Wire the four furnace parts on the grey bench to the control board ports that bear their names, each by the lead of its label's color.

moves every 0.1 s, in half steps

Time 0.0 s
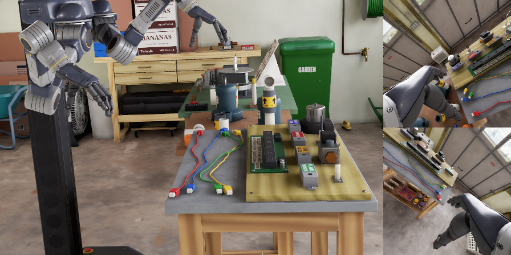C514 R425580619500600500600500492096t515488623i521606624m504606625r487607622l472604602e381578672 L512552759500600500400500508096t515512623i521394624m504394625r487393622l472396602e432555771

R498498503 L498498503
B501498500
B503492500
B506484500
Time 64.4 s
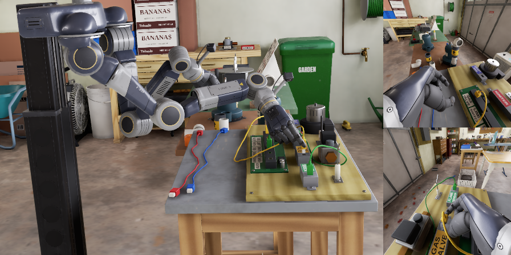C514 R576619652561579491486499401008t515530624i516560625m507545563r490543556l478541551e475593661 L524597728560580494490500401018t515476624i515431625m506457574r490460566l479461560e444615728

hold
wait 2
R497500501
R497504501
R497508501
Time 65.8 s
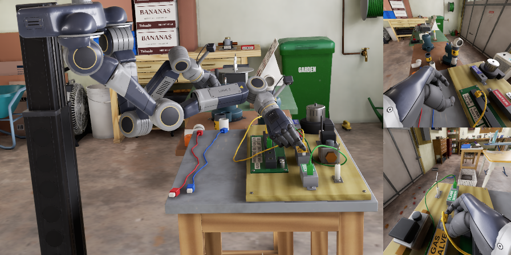C514 R576621652561579491486499401007t515530624i516559625m507545563r490543556l478541551e475593661 L524597728560580494490500401018t515476624i515431625m506457574r490460566l479461560e444615728

Rt502524491i504477490
Rt503530488i505472486
R498508499497500501500t503534486i503468483
R497512498t503534485
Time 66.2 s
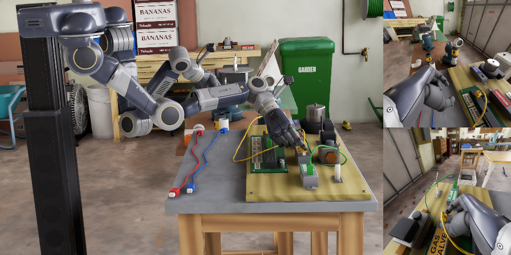C514 R576622652561579490486499401007t515530624i517559625m507545563r490543556l478541551e475593661 L524597728560580494490500401018t515476624i515431625m506457574r490460566l479461560e444615728

R496516499497500501500i505467482
R497520501t504535484
R498524499499500502500
R497528498
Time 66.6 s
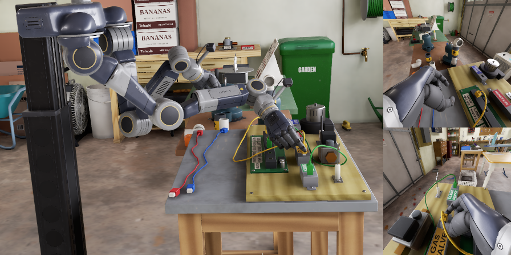C514 R576623652562578489486497401006t516531624i517559625m507545563r490543556l478541551e475593661 L523597728560580494490500401018t515476624i515431625m506457574r490460566l479461560e444615728

hold
R496526499
hold
hold
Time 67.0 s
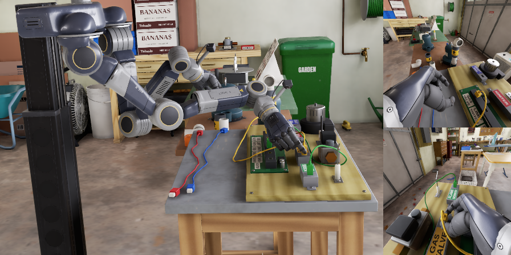C514 R576624652562578489486497401006t517531624i517559625m507545563r490543556l478541551e475594661 L523597728560580494490500401018t515476624i515431625m506457574r490460566l479461560e444615728

R496512499
R496506499
R496500499
R496496499
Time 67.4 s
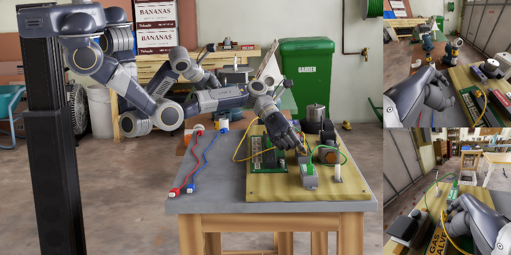C514 R576624652561578489486497401006t516531624i516559625m507545563r490543556l478541551e474594661 L524597728560580494490500401018t515476624i515431625m506457574r490460566l479461560e444615728

R496496499
hold
hold
Rt503532487i506469485m500500501r500500501
R497498501t501517495i503484494m500498503r500498503l500500502
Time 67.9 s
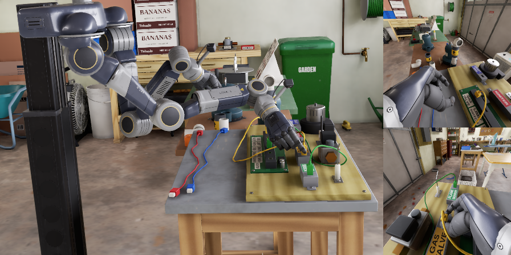C514 R576624652561579489486497401006t516531624i516559625m507545563r490543556l478541551e475594661 L524597728560580494490500401018t515476624i515431625m506457574r490460566l479461560e444615728

R497500501t500500499i500503499m500499506r500497506l501497505
R496500499t499494501i499510500m500499506r500498508l501498504 L497500501
R493498500t499493500i498510499m500500505l500499503 L497500505503502502500
R488492499t498493500i498509500r500500504l500500502 L492500512505506503500
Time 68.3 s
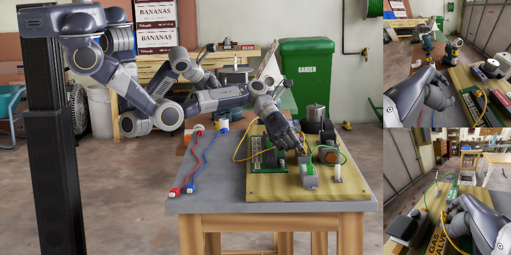C514 R575624652560579489486497401014t516526624i515567625m507544569r490540564l479539556e474594661 L523597728560580494489501401018t515476624i515431625m506457574r490460566l479461560e444615728

R484480501499498502500t499497500i499503500m499500502r500500502 L486500520508510506500
R479468502i500500501m499500502l501500502 L485500526512516508500
R474456499497494505500t500501500i500498500m500500502 L484502530515520510500
R470446494493490510500m500500502l500500502 L484502530516522511500
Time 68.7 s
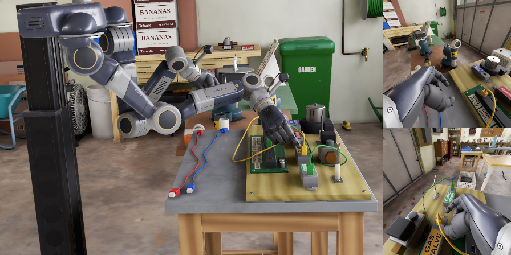C514 R571617652559580490488496401019t515523624i515571626m506543572r490540566l479539558e472597660 L521598733554584494478508403018t515476624i515431625m506457574r490460566l479461560e441617732

R466442489490486515500m500500502 L484502528518524512500
R461442486490482518500m500500502l500500501 L484502528520524514500
R453448480489480519500 L485504529520524514500
R447456478488480521500 L485504526518524512500
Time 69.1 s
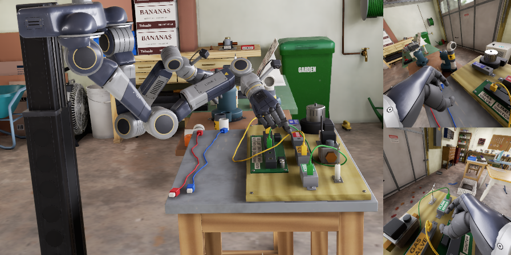C514 R563606649550586490502488401017t515524624i515569625m506543574r490540566l478539559e469600658 L517599740544590497459518410018t515476624i515431625m506457574r490460566l479461560e438619738

R443464478487478523500 L484504528518524512500
R441470476487478523500 L485506526518524512500
R438478474487478523500 L485508526518524512500
R436482473488480521500 L485508526518524512500
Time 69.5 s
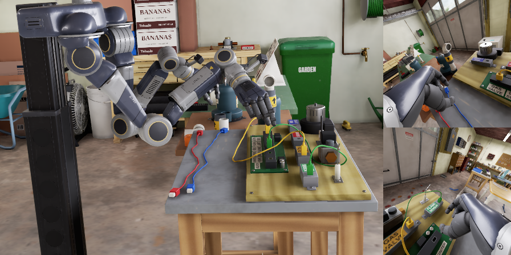C514 R550599644537592489521480404017t515524624i515569625m506543574r490540566l479539559e465604653 L514600746535594503442524423018t515476624i515431625m506457574r490460566l479461560e434620743

R435488475488480521500 L485508526518524512500
R435492475487478523500 L485510526518524512500
R433494474487478523500 L485510526518524512500
R434498472488480521500 L485512526518524512500
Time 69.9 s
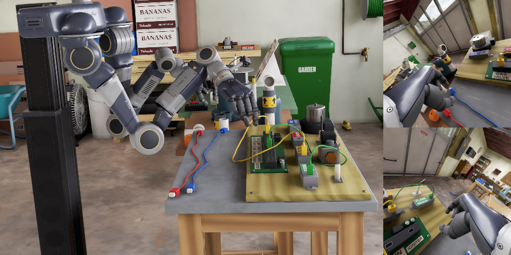C514 R535597638524596485540476411017t515524624i515569625m506543574r490540566l479539559e459609649 L510603752527596510426527439018t515476624i515431625m506457574r490460566l479461560e428620748

R436502473488480521500 L484514523518524512500
R435504475487478523500 L484514523518524512500
R435508475487478523500 L486514524519524511500
R433512474488480521500 L487516523519524511500
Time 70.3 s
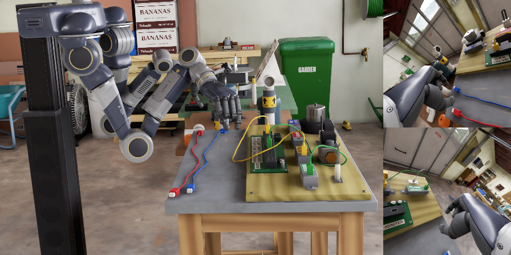C514 R521599632511597479557476422017t515524624i515569625m506543574r490540566l479539559e451613646 L507606758520596519414527457018t515476624i515431625m506457574r490460566l479461560e421619753

R435514475488480521500 L485518521518524512500
R437516476487478523500 L485520521518522512500
R438522474487478523500 L488522518518524512500
R438524474488478521500 L488522518518524512500e472490527
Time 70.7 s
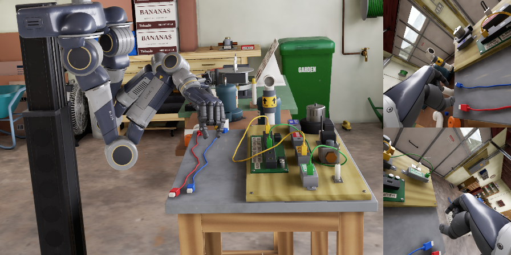C514 R506602626500596470573480435017t515524624i515569625m506543574r490540566l479539559e439617643 L505611762516594529405523477018t515476624i515431625m506457574r490460566l479461560e414618758

R438528477488480521500 L488524518518524512500
R440532478488480521500 L489524516518524512500
R444536479488478521500 L489526516518524512500
R446540480488478521500 L490526515518524512500
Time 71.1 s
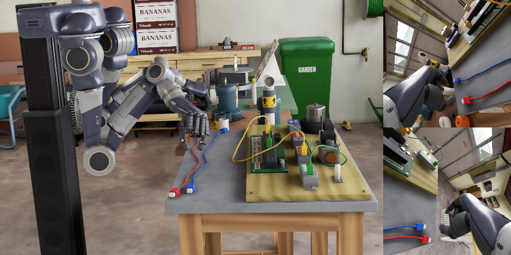C514 R493609620491592461585487449017t515524624i515569625m506543574r490540566l479539559e422620643 L502616767513591540401515498018t515476624i515431625m506457574r490460566l479461560e407615764

R449548482488480521500 L491528513518524512500
R454552483488482521500 L490530510518524512500
R460552484490484518500 L492532509516520511500
R467548487493486514500 L492528509513518509500
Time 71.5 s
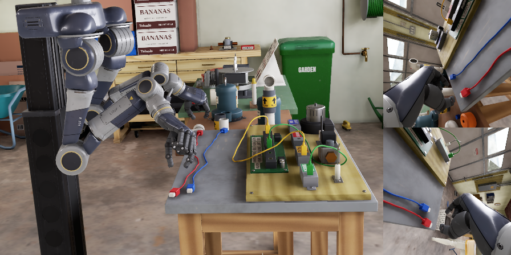C514 R483620616483586452593497462017t515524624i515569625m506543574r490540566l479539559e403618645 L501622770512586550401504516018t515476624i515431625m506457574r490460566l479461560e402612769

R478538493494490508500 L494522505508512506500
R488526497498496503500 L497516505505506503500
R494512498 L498508503503504502500
hold
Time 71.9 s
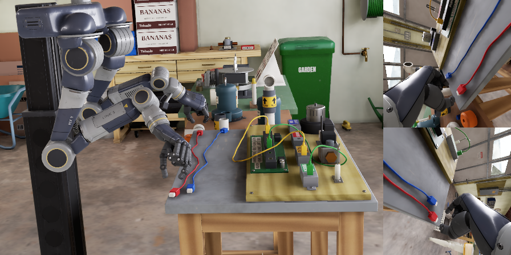C514 R480626615482584449594500467017t515524624i515569625m506543574r490540566l479539559e395616646 L500626771512584553403500523018t515476624i515431625m506457574r490460566l479461560e400610771

R500500500500500500500 L498500499
hold
hold
R497504501493500503500 L498504499507500497500
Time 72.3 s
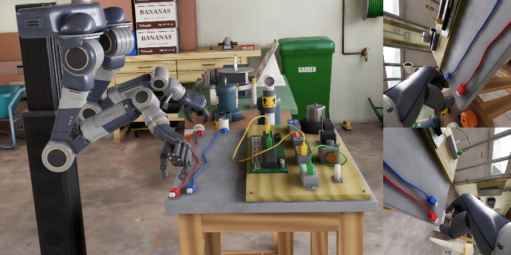C514 R480626615482584449594500467017t515524624i515569625m506543574r490540566l479539559e395616646 L500626771512584553403500523018t515476624i515431625m506457574r490460566l479461560e400610771

R498510503487500505500 L498510496515498496500
R498516506480500508500 L496516495521498495500
R499518504474500509500 L498518496525500493500
R499520504472502510500 L499520494529500493500
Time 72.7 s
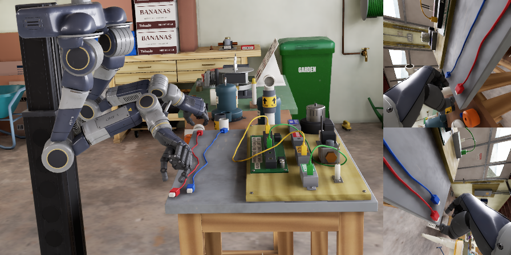C514 R480629615477574437594501467017t515524624i515569625m506543574r490540566l479539559e395616645 L500629771515575565403500522018t515476624i515431625m506457574r490460566l479461560e398608775

R498522503473502508500 L499520494529500493500
R499524502478500507500 L498524496523500494500
R499526502484500506500 L497526498518500495500
R499528502491500503500 L498526499
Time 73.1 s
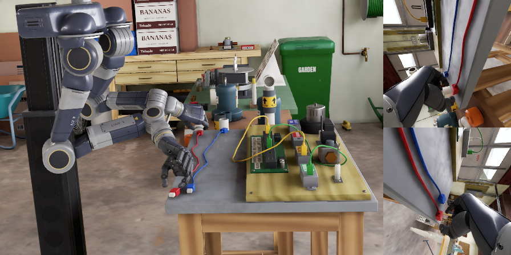C514 R480634616473561426594500466017t515524624i515569625m506543574r490540566l479539559e395616643 L500634770518561577403500522018t515476624i515431625m506457574r490460566l479461560e399607777

R499526502 L498524499e503498509
R498518499 L497518501500500500500
R498510499 L497510501
hold
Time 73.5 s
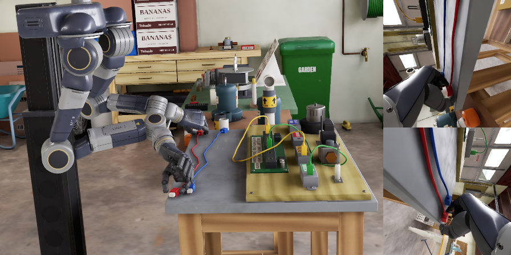C514 R480637616473560425594499466017t515524624i514569625m506543574r490540566l479539559e395616643 L500638770518560578403500522018t515476624i515431625m506457574r490460566l479461560e399607778

hold
L500500500
Ri501500500
Lt501497500i500502500
Lt501493499i501506499m500500497r500500497l500500498
Ri501500501 L501500498t501495499i501504499
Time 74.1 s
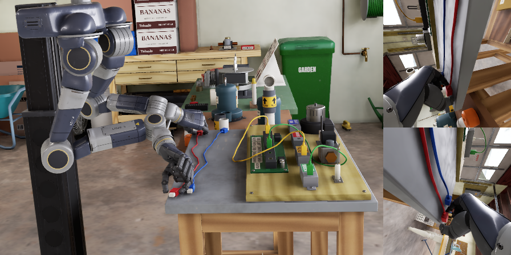C514 R480637616473560425594499466017t515524624i515569625m506543574r490540566l479539559e394616643 L499638770518560578403500522012t515472624i515433625m506457573r490460565l479461559e399607778

L501502498m500500497r500500497l501500497
Li500501500m500500497r500500497
Lm500500497l501499498
Ri501498500 Lr500499498l500499498
Ri502498500
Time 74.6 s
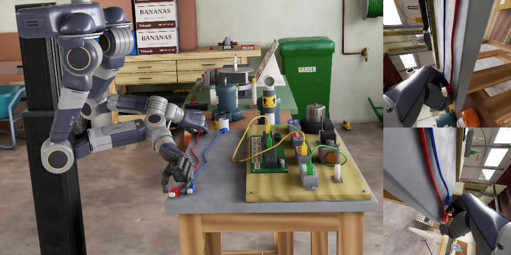C514 R480637616473560425594499466018t515524624i514570626m506543574r490540566l479539559e394616643 L500638770518560578403500522010t515471623i516435624m506457569r490459561l479460555e399607778

Rt500504500i501492499 Lt501496500i501504500
R497502501 L500500500t501490498i501509498m500499499r500500499l500500499
Rt500504500 Lt502485496i502515496m500499498r499499498l500499498
Rt500504500i501495500 Lt501486496m500500497r500500497
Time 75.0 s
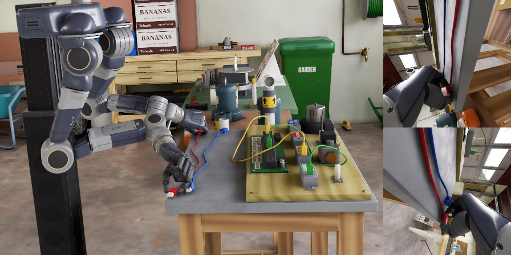C514 R480637616473560425594499466010t515528624i515564625m506543574r490540566l479539559e394616643 L500638770518560578403500522006t515467623i516437624m506456567r490458559l478459554e399607778

Lt501489497i502512496m500500497r500499497l500499498
Rt500504500i501496500 Lt501487496i502513496m500500497l500499498
Rt500502499 Lt501493498i501508498m500499498r500499498
Rt501509498i502490497m500500498r500500498l500500499 Lt501497499i501504499m500499498
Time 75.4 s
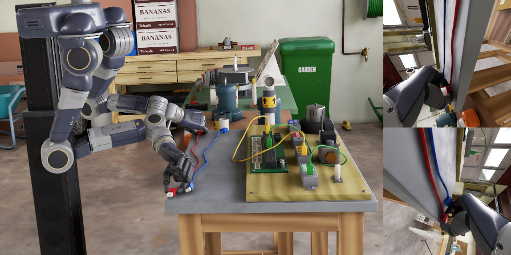C514 R480637616473560425594499466008t515530624i515562626m506543574r490540566l479539559e394616643 L500638770518560578403500522006t515467623i515437624m506456564r490458557l478458551e399607778

Rt502515495i503484494m500500497r500500497l501500497 Lr499499499
Rt502517494i503482493m500500497
Rt502518494m500500497r500500497 Lt501493499i501506499
R500500500i503483494m500500497r500500497l501500498 L498498499t501491498i501509498
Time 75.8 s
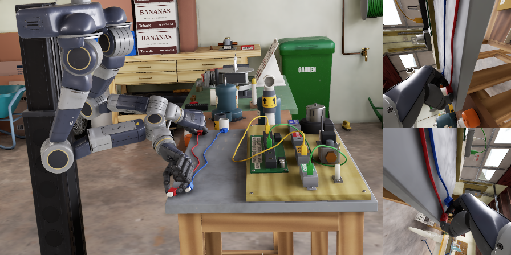C514 R480637616473560425594499466006t515531624i516560625m507544570r490540562l479539556e394616643 L500638770518560578403500522007t515468623i516437625m506455563r490457556l478458551e399607778

R500496500m500500497l500500498 L498492499t501489497i501511497
R500486500503502499500m500500497r500500497l500500498 L500484500498498499500t501494498i501507498
R500472500503504495500t501513497i502487496m500500497l500500498 L502472501493494495500t500496499i500505499
R502460501505508489500t500507499i500492498m500500497r500501497l500501498 L504458501488492492500i501505499
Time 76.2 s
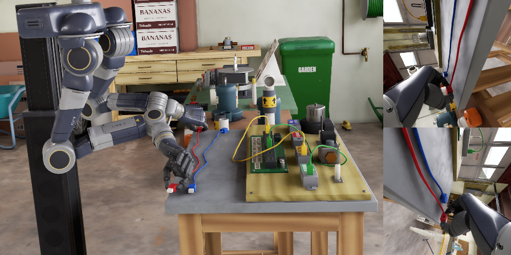C514 R480633616473562427593498464006t515531624i516561625m507544567r490540559l479539554e395616643 L500634770517563576402503520007t515468623i515437625m506455562r490457556l478458551e399608777

R503452502509512484500m500500497l500501498 L507450497484488491500
R508448503512514479500t501508498m500500497r500501498 L509446497479484488500t500493499i501507498
R511448505514516476500m500501498r500501498l500501499 L515446496476482486500
R513448506514518476500 L519446494476480486500
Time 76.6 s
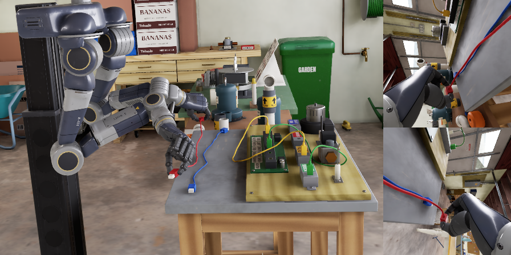C514 R482623617476573436587487453007t515530624i515561626m507544563r490541557l478541552e401618643 L503622769515573567401514506007t515468624i515437625m506455562r490457556l478458551e402611771

R515450506514518476500 L522448493476480486500
R519452508514518476500r499502499l500501499 L525450493476482486500
R521454512514518476500 L527454489475482487500
R524456514514518476500 L531456487476480486500
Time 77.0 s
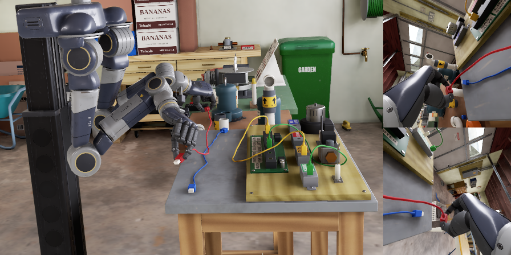C514 R487613620483583448577478440008t515530624i515561626m507545563r490543556l478542551e413620643 L509612766514583554404524488007t515468624i515437625m506455562r490457556l478458551e413617760

R526458515514516476500 L535460488476480486500
R529460515514516476500 L538464487476482486500
R529464518514518476500 L539466486476482486500
R532468520514518476500 L540468484476482486500
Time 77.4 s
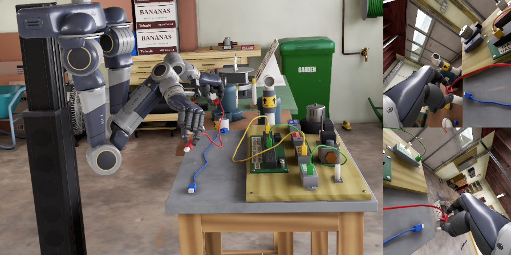C514 R494605624493591459563472428008t515530624i515561626m507545563r490543556l478542551e428620643 L518605763516590540409530470007t515468624i515437625m506455562r490457556l478458551e429620748

R535472519514518476500 L540472484476480486500
R535474519514518476500e549490517 L542476485476480486500
R536478522514516476500e541490528 L543478483476482486500
R537480523514516476500e537490528 L544480482476482486500
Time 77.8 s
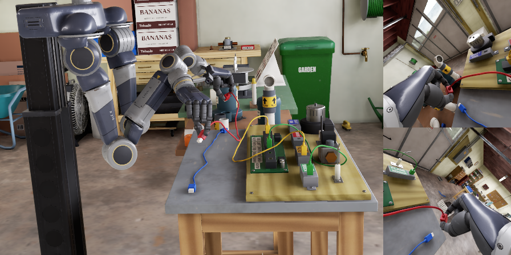C514 R503600629505595469548471417008t515530624i515561626m507545563r490543556l478542551e439617646 L528600759521594526418532452007t515468624i515437625m506455562r490457556l478458551e442618738

R539484522514518476500e535488524 L544484482474482485500
R539488522514518476500e531488521 L546486483474482485500
R540490523514516476500e525490524 L546488483476482486500
R540494523515516474500e520490528 L547488481476480486500
